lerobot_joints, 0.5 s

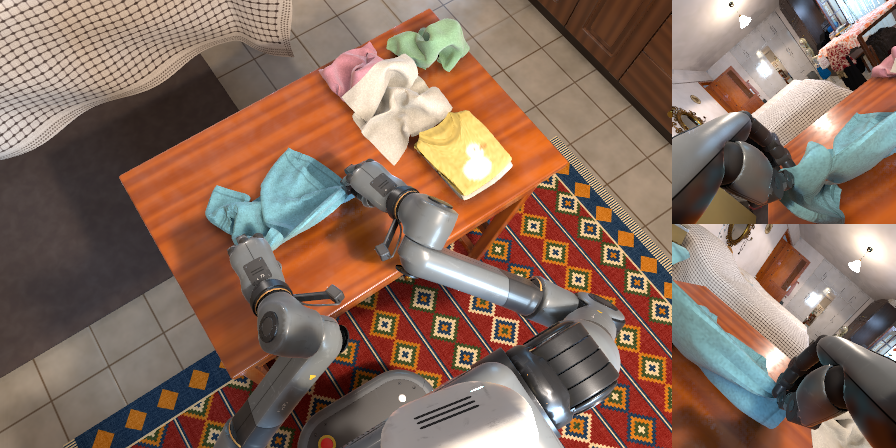R joints -2 40 -24 136 3 -62 38, 519 -174 845, 36 7 -93, 91 17 37, 0, tips 16 50 119, 24 55 124, 6 56 124, -13 52 121. L joints 16 21 -48 137 -23 -96 51, 472 52 912, 38 0 -93, -93 -1 -38, 0, tips 17 -44 121, 24 -57 125, 6 -55 124, -13 -51 121. Torso joints 542. Base. Camera 143 74 1834, 32 -17 -93, -50 -87 -1
{"right_j1.pos": -2.2, "right_j2.pos": 39.8, "right_j3.pos": -24.2, "right_j4.pos": 135.9, "right_j5.pos": 3.2, "right_j6.pos": -61.6, "right_j7.pos": 37.8, "right_grip.pos": 0, "right_thumb_x.pos": 16.2, "right_thumb_y.pos": 50.3, "right_thumb_z.pos": 118.9, "right_index_x.pos": 24.3, "right_index_y.pos": 55.4, "right_index_z.pos": 123.8, "right_middle_x.pos": 5.6, "right_middle_y.pos": 56.4, "right_middle_z.pos": 123.7, "right_ring_x.pos": -13.0, "right_ring_y.pos": 52.0, "right_ring_z.pos": 121.0, "left_j1.pos": 16.4, "left_j2.pos": 20.9, "left_j3.pos": -48.3, "left_j4.pos": 136.9, "left_j5.pos": -22.5, "left_j6.pos": -95.9, "left_j7.pos": 50.7, "left_grip.pos": 0, "left_thumb_x.pos": 16.6, "left_thumb_y.pos": -44.1, "left_thumb_z.pos": 121.5, "left_index_x.pos": 24.4, "left_index_y.pos": -57.3, "left_index_z.pos": 124.7, "left_middle_x.pos": 5.6, "left_middle_y.pos": -55.4, "left_middle_z.pos": 123.9, "left_ring_x.pos": -12.9, "left_ring_y.pos": -50.6, "left_ring_z.pos": 121.0, "t1.pos": 542.3, "forward.pos": 0.0, "left.pos": 0.0, "turn_left.pos": 0.0}

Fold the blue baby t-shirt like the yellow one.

{"right_j1.pos": -7.8, "right_j2.pos": 40.5, "right_j3.pos": -25.0, "right_j4.pos": 137.3, "right_j5.pos": 1.7, "right_j6.pos": -60.5, "right_j7.pos": 37.4, "right_grip.pos": 0, "right_thumb_x.pos": 20.3, "right_thumb_y.pos": 68.8, "right_thumb_z.pos": 108.7, "right_index_x.pos": 23.3, "right_index_y.pos": 39.3, "right_index_z.pos": 116.5, "right_middle_x.pos": 5.6, "right_middle_y.pos": 48.4, "right_middle_z.pos": 119.7, "right_ring_x.pos": -13.1, "right_ring_y.pos": 52.0, "right_ring_z.pos": 121.1, "left_j1.pos": 11.4, "left_j2.pos": 21.9, "left_j3.pos": -53.3, "left_j4.pos": 138.0, "left_j5.pos": -26.2, "left_j6.pos": -95.6, "left_j7.pos": 53.2, "left_grip.pos": 0, "left_thumb_x.pos": 20.8, "left_thumb_y.pos": -70.5, "left_thumb_z.pos": 107.6, "left_index_x.pos": 22.4, "left_index_y.pos": -37.2, "left_index_z.pos": 115.6, "left_middle_x.pos": 5.6, "left_middle_y.pos": -47.6, "left_middle_z.pos": 120.4, "left_ring_x.pos": -13.0, "left_ring_y.pos": -50.5, "left_ring_z.pos": 121.0, "t1.pos": 542.3, "forward.pos": 0.0, "left.pos": 0.0, "turn_left.pos": 0.0}
